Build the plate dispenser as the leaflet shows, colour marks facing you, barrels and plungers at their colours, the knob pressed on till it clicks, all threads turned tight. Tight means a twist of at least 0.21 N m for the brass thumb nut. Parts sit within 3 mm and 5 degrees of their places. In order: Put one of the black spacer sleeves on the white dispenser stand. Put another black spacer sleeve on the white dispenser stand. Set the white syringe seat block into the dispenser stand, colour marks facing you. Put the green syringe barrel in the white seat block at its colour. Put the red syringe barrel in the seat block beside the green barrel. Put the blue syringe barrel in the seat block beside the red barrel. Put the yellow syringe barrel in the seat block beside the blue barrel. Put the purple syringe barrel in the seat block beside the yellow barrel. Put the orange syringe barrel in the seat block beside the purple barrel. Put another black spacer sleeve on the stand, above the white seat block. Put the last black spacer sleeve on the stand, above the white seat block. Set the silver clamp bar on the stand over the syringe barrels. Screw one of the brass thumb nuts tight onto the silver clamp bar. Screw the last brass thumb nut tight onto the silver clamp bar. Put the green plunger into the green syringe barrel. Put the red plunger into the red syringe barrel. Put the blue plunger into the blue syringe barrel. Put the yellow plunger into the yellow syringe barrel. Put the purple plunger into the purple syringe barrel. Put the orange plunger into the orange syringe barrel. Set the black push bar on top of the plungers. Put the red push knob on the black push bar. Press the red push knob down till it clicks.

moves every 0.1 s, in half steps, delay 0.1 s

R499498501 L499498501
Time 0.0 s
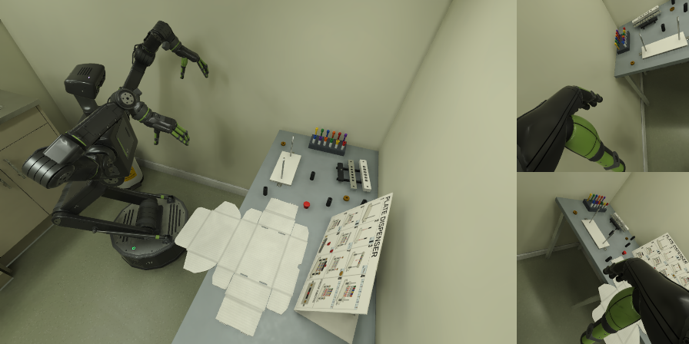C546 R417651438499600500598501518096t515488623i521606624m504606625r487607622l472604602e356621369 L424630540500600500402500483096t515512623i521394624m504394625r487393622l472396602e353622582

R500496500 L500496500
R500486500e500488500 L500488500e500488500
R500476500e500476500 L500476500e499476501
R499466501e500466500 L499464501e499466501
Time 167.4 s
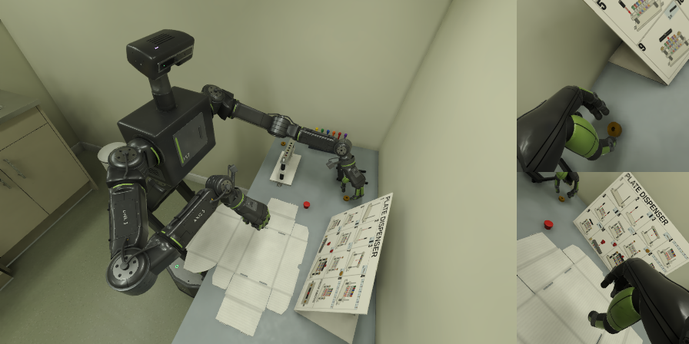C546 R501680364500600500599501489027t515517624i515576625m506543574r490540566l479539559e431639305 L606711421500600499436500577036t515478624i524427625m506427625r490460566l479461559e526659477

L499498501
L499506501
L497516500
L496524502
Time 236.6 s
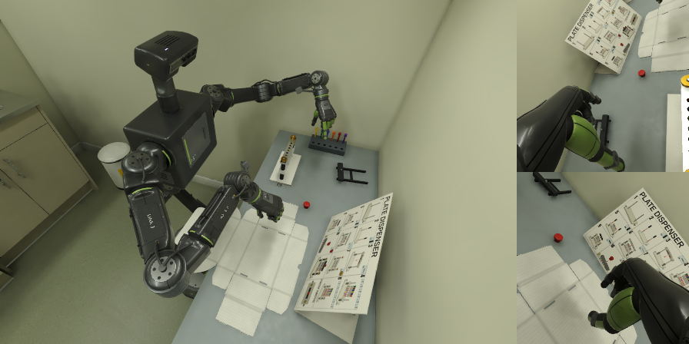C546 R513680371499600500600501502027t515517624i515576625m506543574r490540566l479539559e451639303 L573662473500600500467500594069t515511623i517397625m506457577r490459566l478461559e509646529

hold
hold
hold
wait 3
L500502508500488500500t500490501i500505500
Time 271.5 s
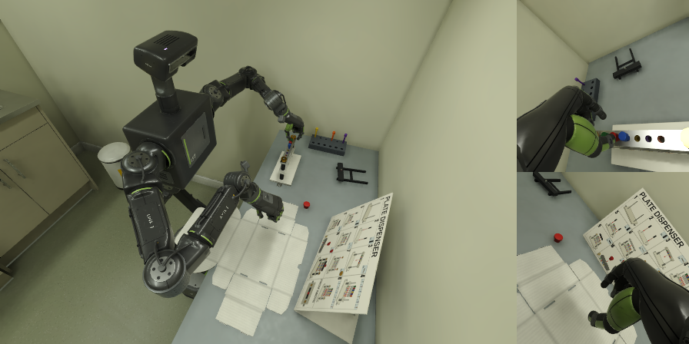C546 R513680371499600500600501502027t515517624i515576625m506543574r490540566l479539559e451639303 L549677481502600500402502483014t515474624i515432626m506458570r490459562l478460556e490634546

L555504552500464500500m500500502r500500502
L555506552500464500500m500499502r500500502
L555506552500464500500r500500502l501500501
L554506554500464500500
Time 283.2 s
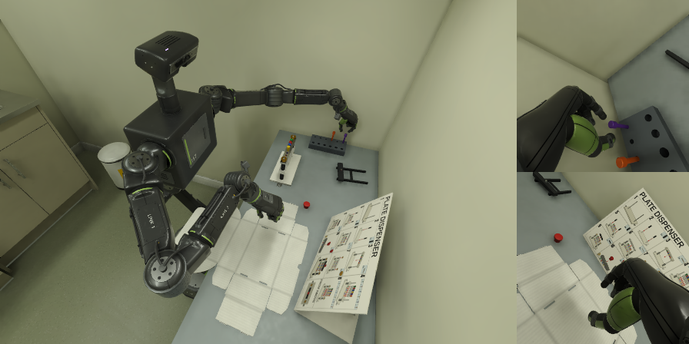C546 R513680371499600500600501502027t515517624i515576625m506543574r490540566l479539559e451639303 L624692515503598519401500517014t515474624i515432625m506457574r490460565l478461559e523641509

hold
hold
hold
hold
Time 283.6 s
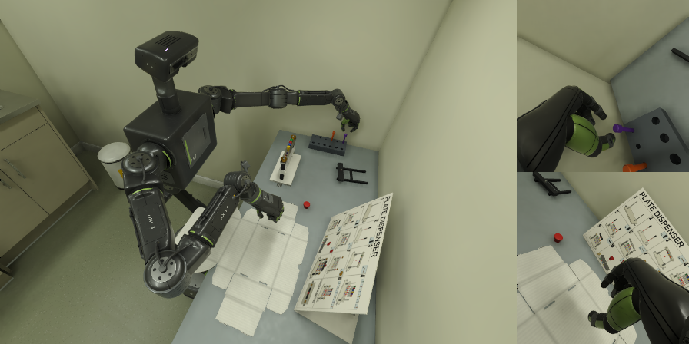C546 R513680371499600500600501502027t515517624i515576625m506543574r490540566l479539559e451639303 L625692516504598520402501518014t515474624i515432625m506457574r490460565l478461559e525640506

hold
hold
hold
L494494497
hold
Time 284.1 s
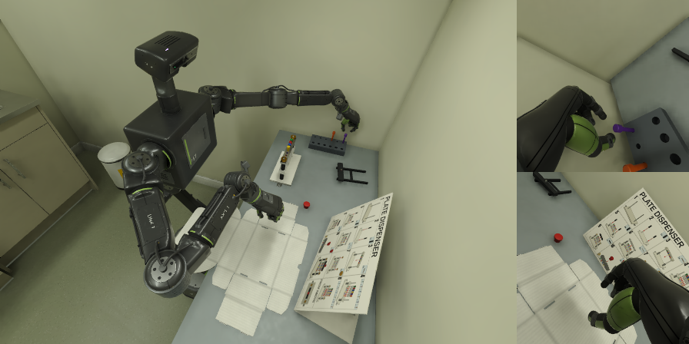C546 R513680371499600500600501502027t515517624i515576625m506543574r490540566l479539559e451639303 L625692516504598520402501518014t515474624i515432625m506457574r490460565l478461559e524640506

hold
hold
L496506496
L496518496
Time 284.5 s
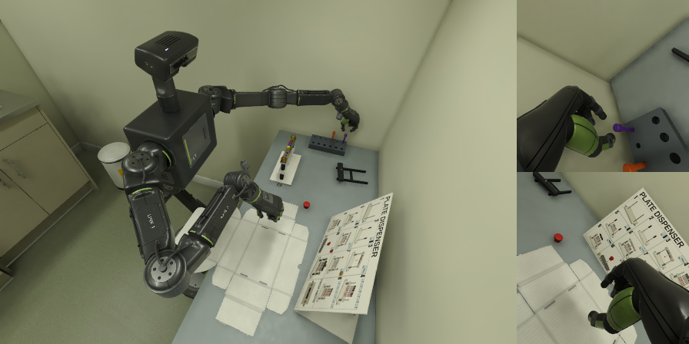C546 R513680371499600500600501502027t515517624i515576625m506543574r490540566l479539559e451639303 L625693516504598520402501518014t515474624i515432625m506457574r490460565l478461559e524641506

L496526499
L496528499t500495500i500503500
L496520499
L494510497t500495500i500503500
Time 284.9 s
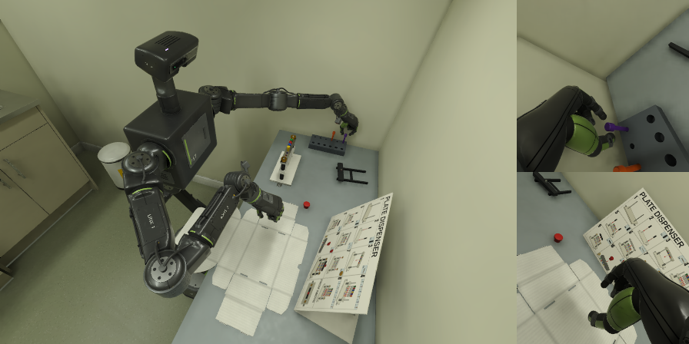C546 R513680371499600500600501502027t515517624i515576625m506543574r490540566l479539559e451639303 L625699515504598520402501518010t515470624i516434625m506457574r490460565l478461559e525642503

L496502499t500496500i500504500
Lt500496500
Lt500496500i500504500
Lt500496500i500504500
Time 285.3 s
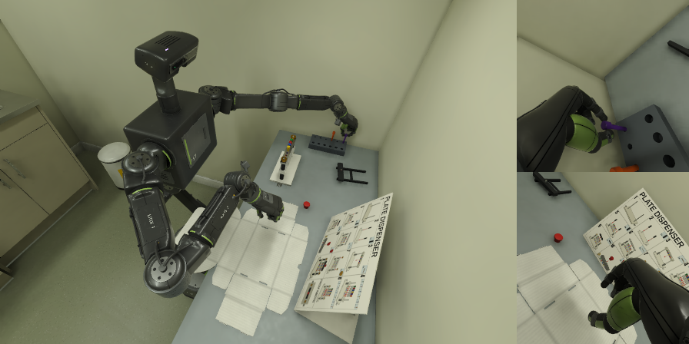C546 R513680371499600500600501502027t515517624i515576625m506543574r490540566l479539559e451639303 L625700516504598520402501518004t516466625i516437625m506456574r490460565l478461559e525642502

Li500502500
L494492497t500496499i500503499
L494480497t500492497i501507497m500500497r500499498l501499498
L494464500t500490497i501509497r500500497
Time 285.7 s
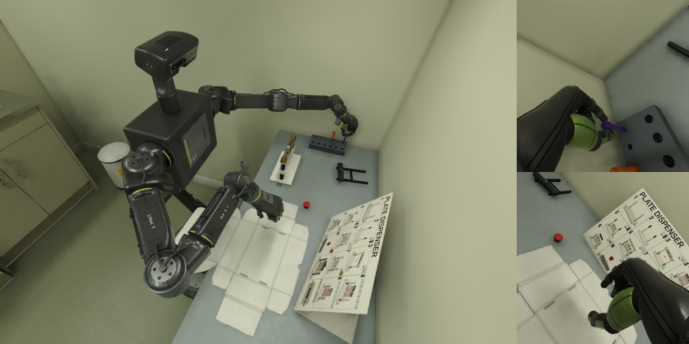C546 R513680371499600500600501502027t515517624i515576625m506543574r490540566l479539559e451639303 L625698515504598520402501518002t515465625i515438625m506456574r490460565l478461559e525642504

L491450498500502500500t501490497i502510497m500500497l501499497
L485446492m500500497r500500497
L471452484500504500500m500500497r500500497l500500498
L455460475500508500500m500500497l500500498e468498568
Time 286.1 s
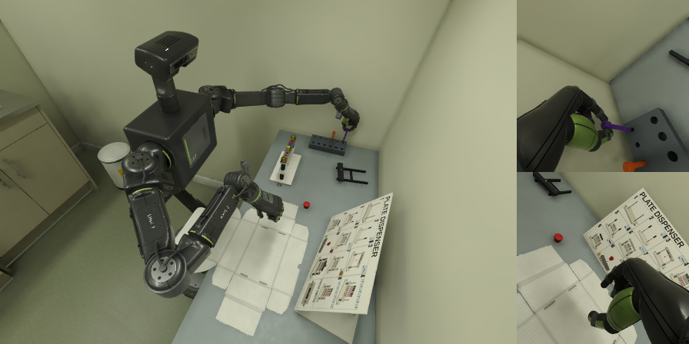C546 R513680371499600500600501502027t515517624i515576625m506543574r490540566l479539559e451639303 L622688514505598520402501520001t515464624i516439625m506456570r490460561l479460556e521641513

L445462469500508500500m500500497r500500497l500500498e462490568
L430458461499510501500e457492566
L417454452499512501500m500500497r500499497l500499498e455492562
L410452448499514501500e455486556
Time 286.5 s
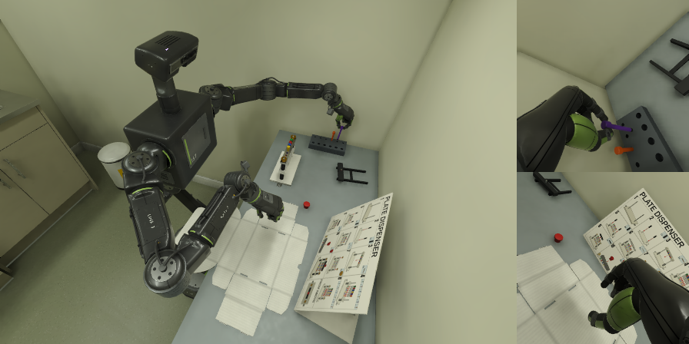C546 R513680371499600500600501502027t515517624i515576625m506543574r490540566l479539559e451639303 L606678504507598520404501528001t515464624i516439625m506456566r490459558l478459553e510639529

L410454448499514501500m500500497l500499498
L411454449499512501500
L414452449499512501500m500499498r500499499l500499498
L414452449499514501500
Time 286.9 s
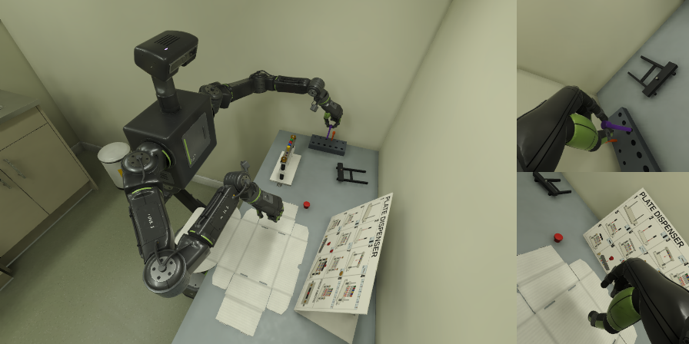C546 R513680371499600500600501502027t515517624i515576625m506543574r490540566l479539559e451639303 L587668493509598519407501538002t515464624i516439625m506455563r490459557l478458551e501635538

L414454449499514501500
L412452448499514501500r499499499
L412452448499514501500
L412452448499512501500
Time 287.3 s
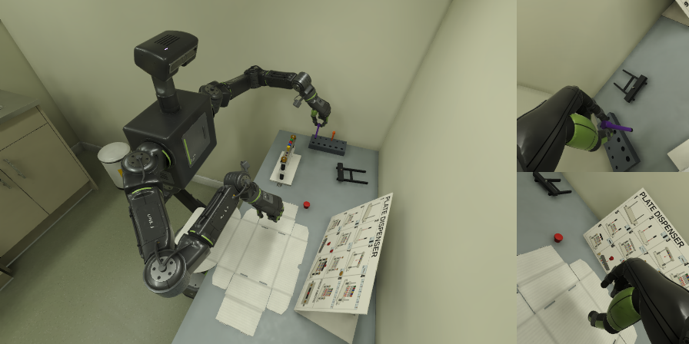C546 R513680371499600500600501502027t515517624i515576625m506543574r490540566l479539559e451639303 L570660483510598518411501546002t515464624i516439625m506455563r490458556l478458551e496632543

L414452449500512500500
L414450449500514500500
L415456451500514503500
L420464452500512503500
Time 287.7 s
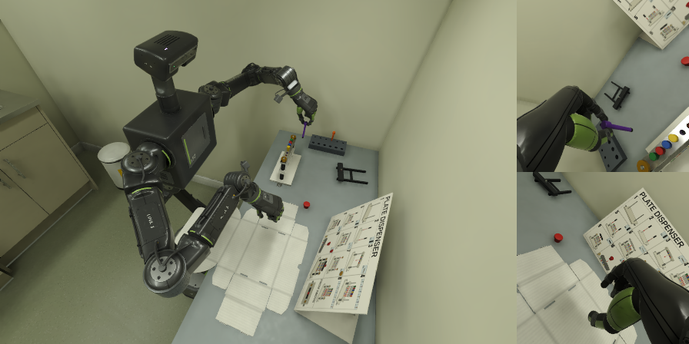C546 R513680371499600500600501502027t515517624i515576625m506543574r490540566l479539559e451639303 L550650472512598518416501555002t515464624i516439625m506455563r490458556l478458551e496630543

L428480457499510501500
L442508466499510501500
L459536477499510501500
L477560487500510500500
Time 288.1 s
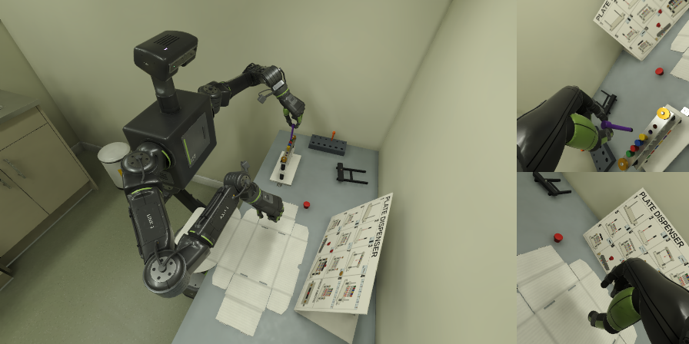C546 R513680371499600500600501502027t515517624i515576625m506543574r490540566l479539559e451639303 L539654465513598516421501561002t515464624i516439625m506455563r490458556l478458551e497630543

L488570495500508500500
L496556499499506501500
L497536500500506500500t502490497r500499500
L497516500
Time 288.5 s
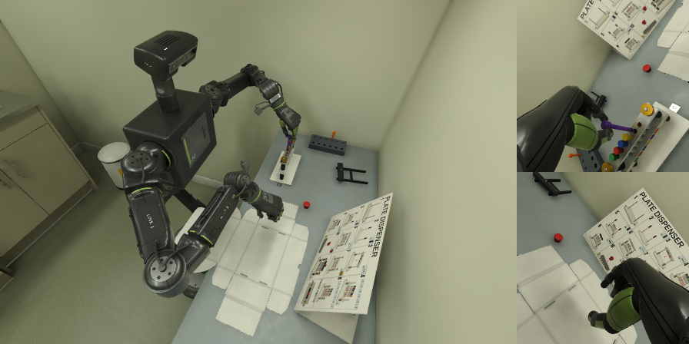C546 R513680371499600500600501502027t515517624i515576625m506543574r490540566l479539559e451639303 L538665465514598516424500565002t516464624i516439625m506455563r490457556l478458551e492631545

hold
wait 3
L499498499
L500498500
hold
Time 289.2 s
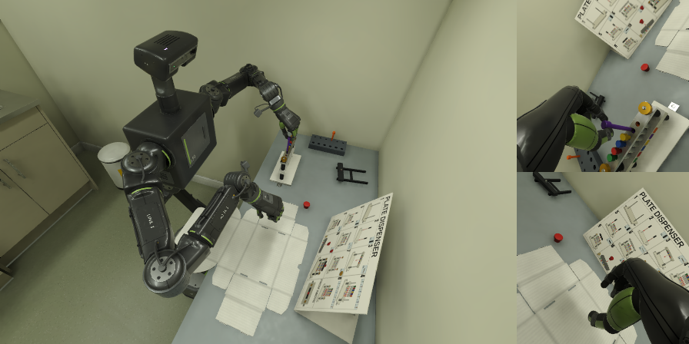C546 R513680371499600500600501502027t515517624i515576625m506543574r490540566l479539559e451639303 L538666465514598516424500565002t516464624i516439625m506455563r490457556l478458551e492631546

hold
L496500502499500499500
L495504506496500496500
L496506504
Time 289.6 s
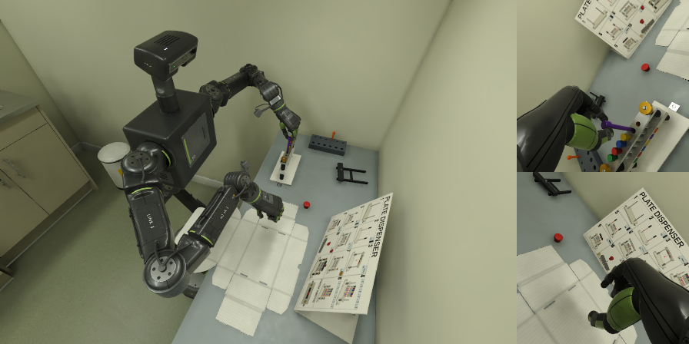C546 R513680371499600500600501502027t515517624i515576625m506543574r490540566l479539559e451639303 L538666465515598515424502565002t516464624i516439625m506455563r490457556l478458551e490630547

L497508500
L499510499
L499508499
L497504500
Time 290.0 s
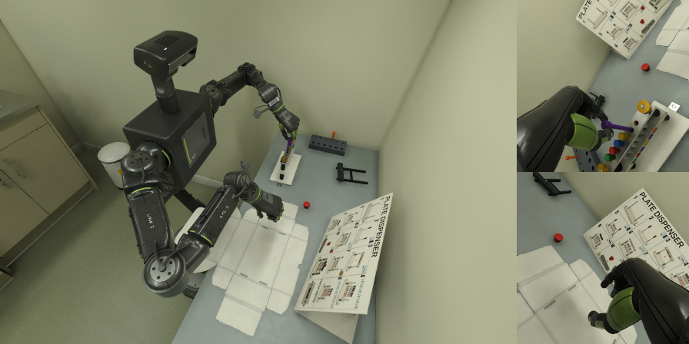C546 R513680371499600500600501502027t515517624i515576625m506543574r490540566l479539559e451639303 L538668465516598514424503565002t516464624i516439625m506455563r490457556l478458551e489631547

hold
hold
hold
L499502499
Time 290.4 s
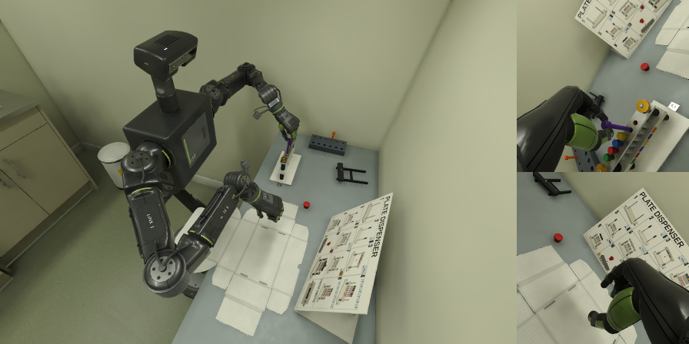C546 R513680371499600500600501502027t515517624i515576625m506543574r490540566l479539559e451639303 L538669466516598514424503565002t516464624i516439625m506455563r490457556l478458551e489630547

L499506499
L497506500
L497506500
hold
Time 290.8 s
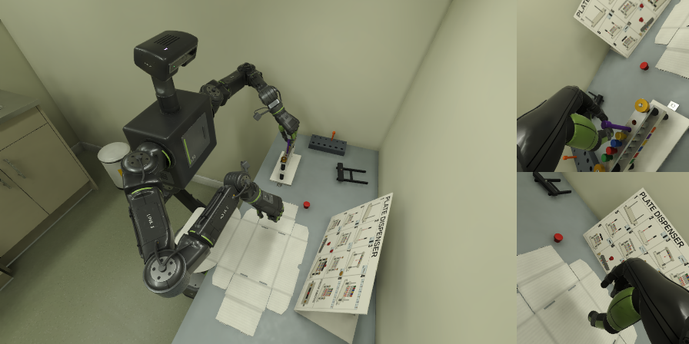C546 R513680371499600500600501502027t515517624i515576625m506543574r490540566l479539559e451639303 L538671466516598514424503565002t516464624i516439625m506455563r490457556l478458551e488631548

hold
hold
hold
hold
